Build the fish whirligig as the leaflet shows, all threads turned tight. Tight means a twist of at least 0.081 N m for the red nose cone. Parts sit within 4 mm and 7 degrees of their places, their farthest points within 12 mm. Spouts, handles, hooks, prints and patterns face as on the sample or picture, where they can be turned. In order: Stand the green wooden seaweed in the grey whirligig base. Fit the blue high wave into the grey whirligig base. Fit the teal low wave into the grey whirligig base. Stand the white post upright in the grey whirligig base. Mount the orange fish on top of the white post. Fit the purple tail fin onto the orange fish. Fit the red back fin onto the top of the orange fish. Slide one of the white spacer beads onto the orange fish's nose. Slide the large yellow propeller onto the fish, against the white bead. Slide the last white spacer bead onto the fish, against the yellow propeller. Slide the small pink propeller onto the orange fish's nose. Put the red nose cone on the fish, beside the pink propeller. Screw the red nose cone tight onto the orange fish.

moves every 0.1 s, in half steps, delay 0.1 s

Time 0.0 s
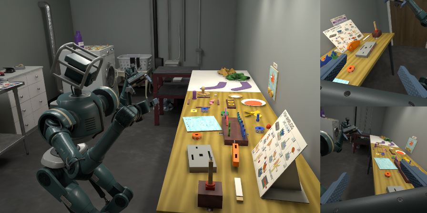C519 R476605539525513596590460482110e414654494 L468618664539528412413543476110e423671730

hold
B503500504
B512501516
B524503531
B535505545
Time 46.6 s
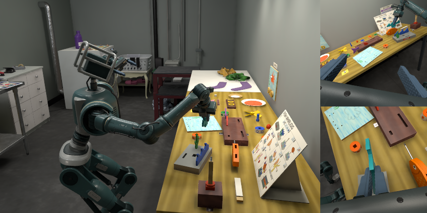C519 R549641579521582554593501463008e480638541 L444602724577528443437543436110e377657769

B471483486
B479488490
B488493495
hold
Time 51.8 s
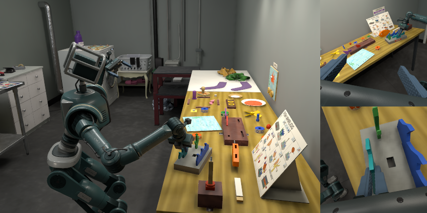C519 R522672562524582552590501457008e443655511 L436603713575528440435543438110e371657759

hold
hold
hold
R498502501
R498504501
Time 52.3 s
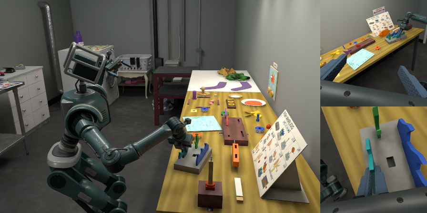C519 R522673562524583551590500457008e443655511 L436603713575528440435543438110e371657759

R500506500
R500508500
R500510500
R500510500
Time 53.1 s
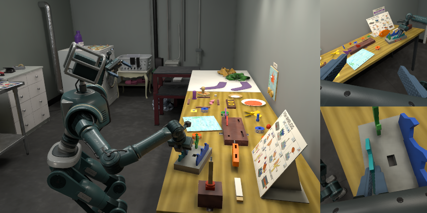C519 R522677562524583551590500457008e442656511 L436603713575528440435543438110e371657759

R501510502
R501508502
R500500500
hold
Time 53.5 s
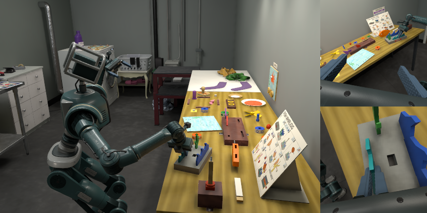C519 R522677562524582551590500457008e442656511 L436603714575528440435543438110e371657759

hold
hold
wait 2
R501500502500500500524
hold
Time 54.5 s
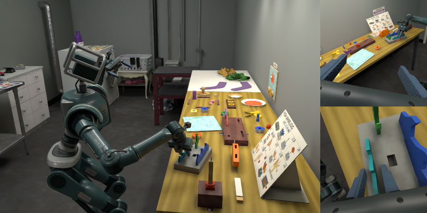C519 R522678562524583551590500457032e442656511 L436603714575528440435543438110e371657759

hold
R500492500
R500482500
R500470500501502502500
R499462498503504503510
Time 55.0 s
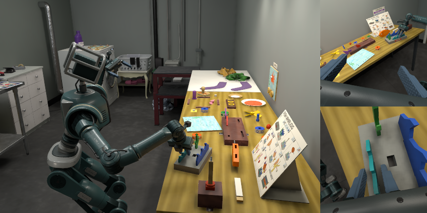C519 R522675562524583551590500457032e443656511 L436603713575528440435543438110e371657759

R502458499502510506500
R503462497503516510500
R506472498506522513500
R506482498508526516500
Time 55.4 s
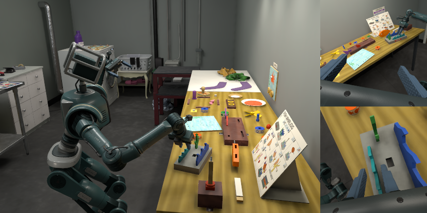C519 R523668562524583551588504452032e445653512 L436603713575528440435543438110e371657759

R507488496508530519500
R507490496508532519500
R506490498507530518500
R506490495508530519500
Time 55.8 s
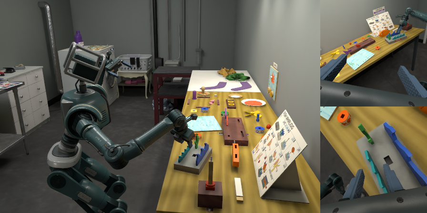C519 R524664561524583551572520433042e447651513 L436603714575528440435543438110e371657759

R506490495508532519500
R506490498508532519500
R506490498508530519500
R507492496508530519500
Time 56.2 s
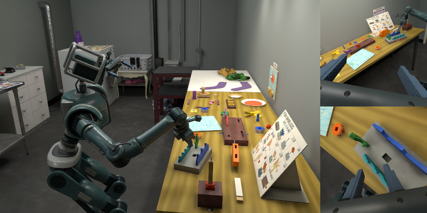C519 R526661560524583550550534420042e449650514 L436603713575528440435543438110e371657759

R507492496507532518500
R507490496507532518500
R507490496508532519500
R507490496510532518500
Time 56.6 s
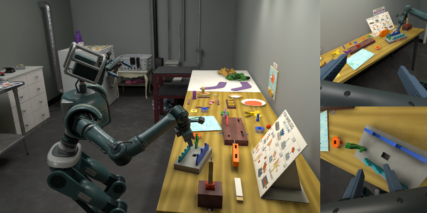C519 R527659559523584549524544413042e451649515 L436603714575528440435543438110e371657759

R506490495510530518500
R505490496508530519500
R506490498507532518500
R507490496507532518500
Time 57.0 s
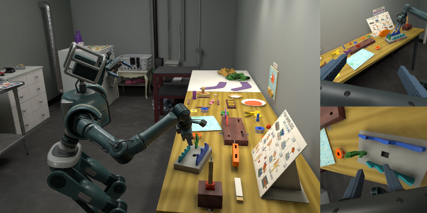C519 R528657558523584549496551414042e452647517 L436603713575528440435543438110e371657759

R507492496508532519500
R507492496508532519500
R506490495507530518500
R506490495507532518500
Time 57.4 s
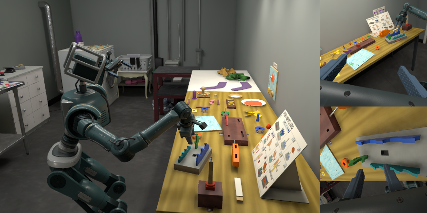C519 R530655558523584548468553422042e454646518 L436603714575528440435543438110e371657759

R506490498507532518500
R506490498508532516500
R507490496510532518500
R507490496508532519500
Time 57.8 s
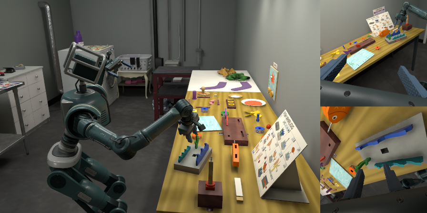C519 R531653557523585548443551436042e455644519 L436603714575528440435543438110e371657759

R506490498507532518500
R506492495507532518500
R506492495507530518500
R507490496507530518500
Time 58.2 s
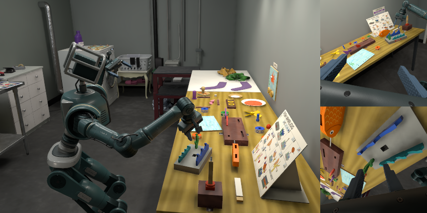C519 R533651556523585547422545456042e457642521 L436603713575528440435543438110e371657759

R506490498508532516500
R507490496508532516500
R506490495507532518500
R506490498507532518500
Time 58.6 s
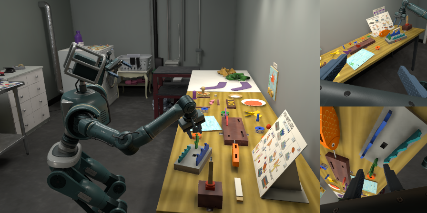C519 R534649555522586547409535479042e458640522 L436603713575528440435543438110e371657759

R506490498508532516500
R506492495507532518500
R506492495507532518500
R507490496508532516500
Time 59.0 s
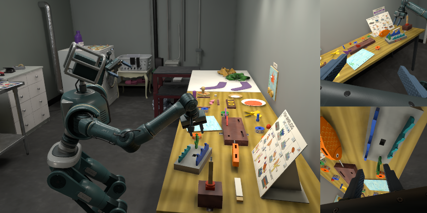C519 R536647554522586546403523504042e460638524 L436603713575528440435543438110e371657759

R507490496508532516500
R507490496507532518500
R506490498506528516500
R503494497506524513500
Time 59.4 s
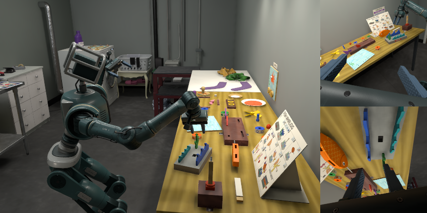C519 R537644554522586546405508529042e461636526 L436603713575528440435543438110e371657759

R503496497505518509500
R503496497502510506500
R501498502501504502500
hold
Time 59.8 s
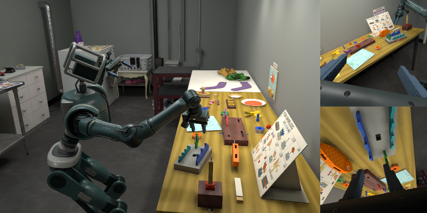C519 R538643553521587545409500542042e462634527 L436603713575528440435543438110e371657759

hold
hold
hold
B500498501
B500496501
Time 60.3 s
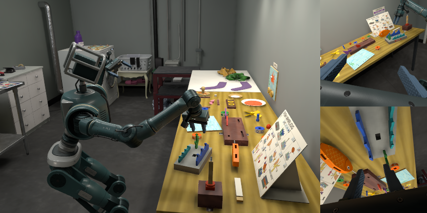C519 R538643553521586545410500543042e462634527 L436603714575528440435543438110e371657759

R500500497 B500492502
B499489504
B499486505
B499483506
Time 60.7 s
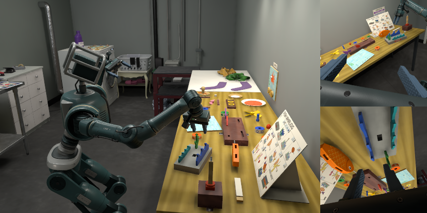C519 R539643551521586546409500542042e463634524 L436603711576528441435543438110e370657756

B499480507
B499477508
B499475508
B499473509
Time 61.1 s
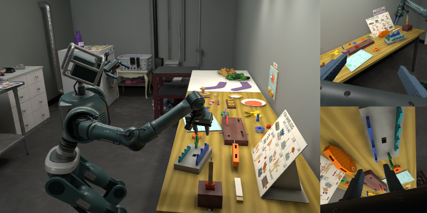C519 R541643546520586546408500540042e466634517 L435603703577528443436543436110e368657747

B499471510
B499469511
B498467512
R500500500 B498465512
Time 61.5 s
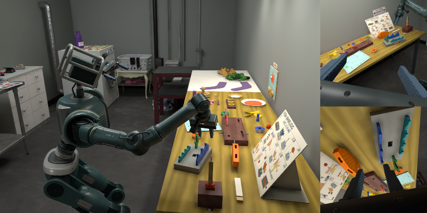C519 R544643539519586546407500538042e470634507 L434603694578528445438543434110e365657734

B499464512
B499463513
B498462513
B498462513
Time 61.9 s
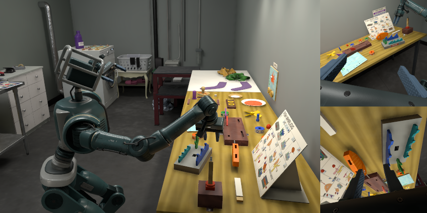C519 R549643529517586547406500534042e476634495 L432603678581528448441543432110e362657717

B499461513
B499461513
B498462513
B498463513
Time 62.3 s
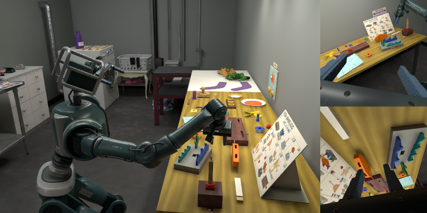C519 R554643518515586548405500530042e483634482 L432603663583528451444543430110e360657699

B499463513
B499464513
B498465512
B498467511
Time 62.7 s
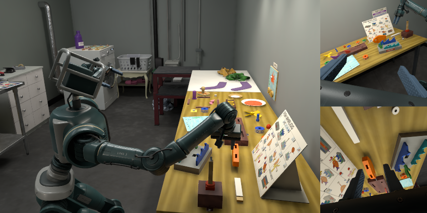C519 R560643509513586549403500526042e490634470 L431603649585528455447543427110e359657682

B499469511
B499471510
B499473509
B499475508
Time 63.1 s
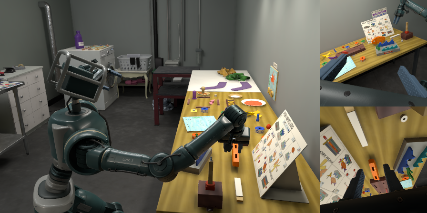C519 R565643501511586549403500523042e496634459 L432603636586528458449543426110e358657667

B499478508
B499480507
B499483506
B499486505
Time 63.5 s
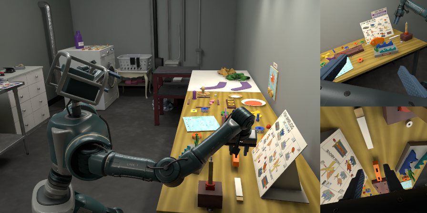C519 R568643495510586549402500520042e501634452 L432603628587528460451543424110e358657657

B500490504
B500493502
B500496501
hold
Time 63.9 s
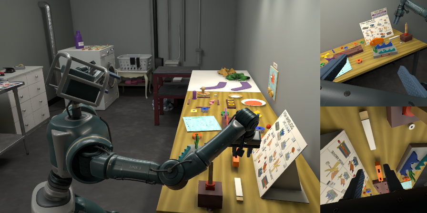C519 R570643493510586549402500519042e503634449 L432603623588528461452543424110e358657651

hold
R498512501
R498528501
R501548502
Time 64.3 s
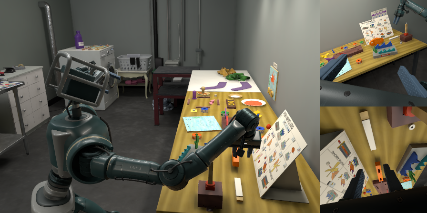C519 R570644493510586549402500519042e503635448 L432603623588528461452543424110e358657651

R500564503
R500580503
R498586504500498500500
R500578503
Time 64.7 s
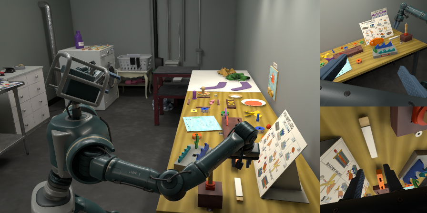C519 R570658493510587549402500519042e501643444 L432603623588528461452543424110e358657651

R500562503
R498542501
R500524500
R502510499
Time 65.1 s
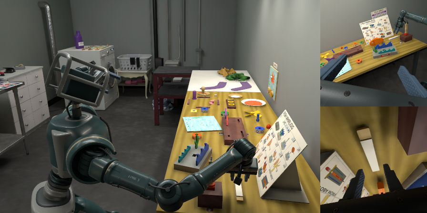C519 R570672494509587549402500518042e499649442 L432603623588528461452543424110e358657651

hold
hold
R500502497
R501506494501500502500
R501512492
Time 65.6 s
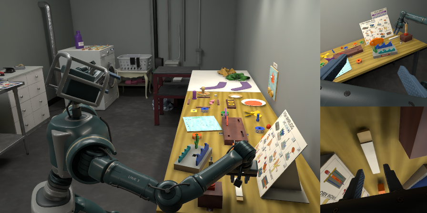C519 R570673494509587549402500518042e499650442 L432603623588528461452543424110e358657651

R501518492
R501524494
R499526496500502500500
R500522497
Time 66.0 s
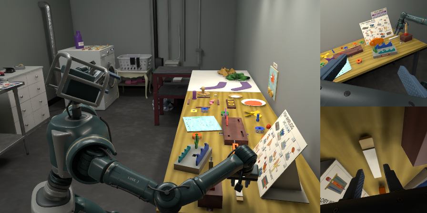C519 R570677492509586550402499518042e498651441 L432603623588528461452543424110e358657651

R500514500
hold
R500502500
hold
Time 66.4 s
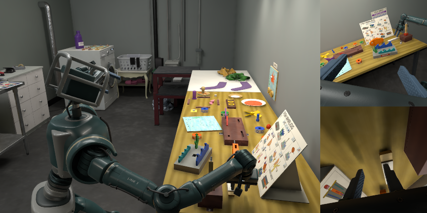C519 R570681492509586550402499519042e497653440 L432603623588528461452543424110e358657651

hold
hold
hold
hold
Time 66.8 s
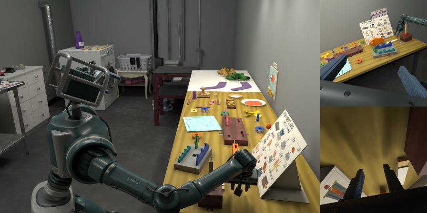C519 R570681492509586550402499519042e497653440 L432603623588528461452543424110e358657651

R500488500500500500496
R500474500
R500454500
R500436500
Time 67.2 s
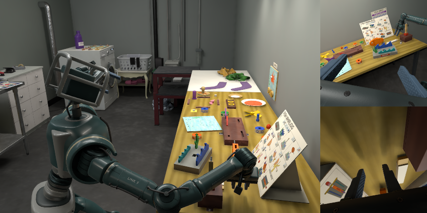C519 R570678491509586550402500519038e498652440 L432603623588528461452543424110e358657651

R498418501
R498404501
R500398500
R500398500
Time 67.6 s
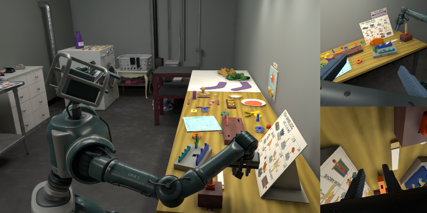C519 R570661492509586550402499519038e500644443 L432603623588528461452543424110e358657651

R500398500
R500402500
R500414500
R500428500
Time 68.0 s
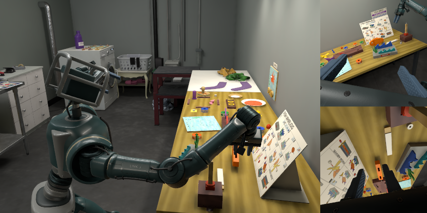C519 R570638492509586550402499519038e504630450 L432603623588528461452543424110e358657651

R500450500
R500468500
R500486500
R500496500
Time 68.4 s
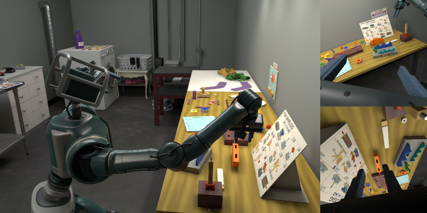C519 R570626492509586550402499519038e504621455 L432603623588528461452543424110e358657651

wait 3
R500500500
hold
B502502500
B505506500
B508509500
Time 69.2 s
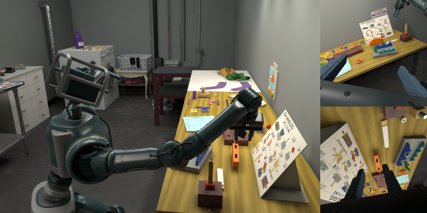C519 R570626492509586550402499519038e504620456 L432603623588528461452543424110e358657651

B510512500
B512514501
B514517501
B517520500
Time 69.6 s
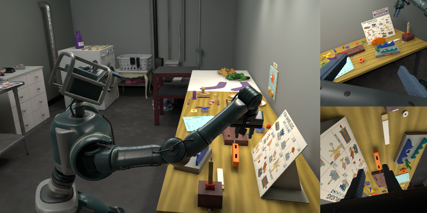C519 R573626498509586550402499519038e506620462 L435603629588528461452543424110e360657657

B519522500
B521524500
B523527501
B525529501
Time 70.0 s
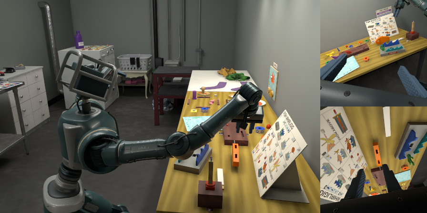C519 R577626510509586550402499519038e511620474 L439603641588528461452543424110e364657669

B526531501
B527532500
B529534500
B530535501
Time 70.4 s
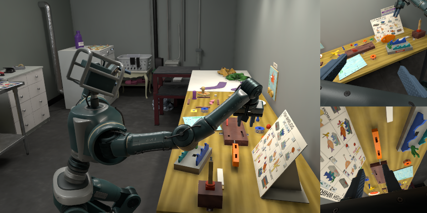C519 R583626527509586550402499519038e517620491 L445603658588528461452543424110e370657686

B531536501
B532538501
B532539501
B533539501
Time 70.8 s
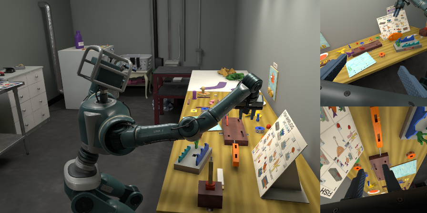C519 R590626548509586550402499518038e524620511 L451603678588528461452543424110e377657706

B533539500
B533538500
B533538501
B533539501
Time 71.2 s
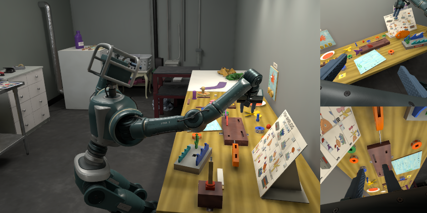C519 R598626569509586550402499518038e532620532 L459603700588528461452543423110e384657727

B532538501
B531537501
B530535501
B530534500
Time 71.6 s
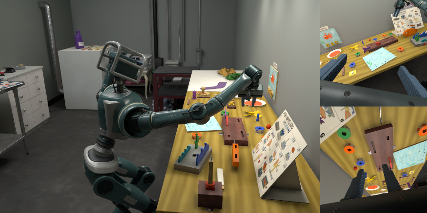C519 R605626591508586550402499518038e539620554 L466603721588528462453543423110e391657748

B528533500
B527532501
B525530501
B524528500
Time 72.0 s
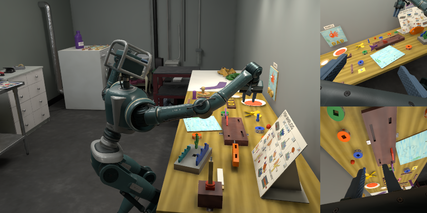C519 R612626610508586550402499518038e546620572 L472603739588528462453543423110e397657766

B522525500
B520523501
B517521501
B515518500
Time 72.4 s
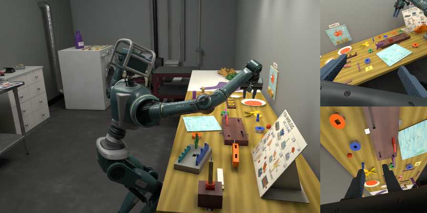C519 R616626623508586550402499518038e551620587 L476603752588528462453543423110e402657781

B513515500
B511513500
B508510500
B506507500
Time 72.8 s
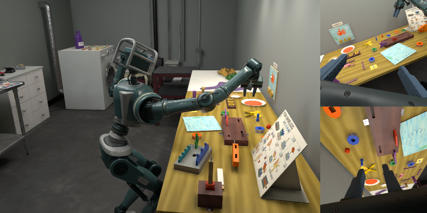C519 R620626633508586550402499517038e554620596 L480603762588528462453543423110e405657789

B504504500
hold
hold
hold
